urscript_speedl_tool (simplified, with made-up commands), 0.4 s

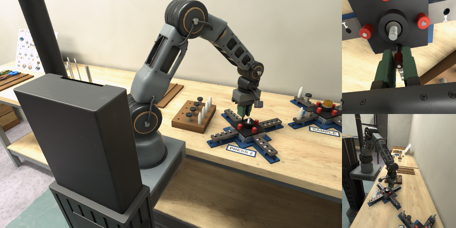R 277 516 793, -1 100 -1, -95 -1 -33, 15. Base. Camera 1465, -3 54 84, 100 5 0

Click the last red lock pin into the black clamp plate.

speedl(in_tool([0.000, 0.000, 0.011, 0.00, 0.00, 0.00]), a=5)
rq_move(232)
set_base([0.000, 0.000, 0.000])
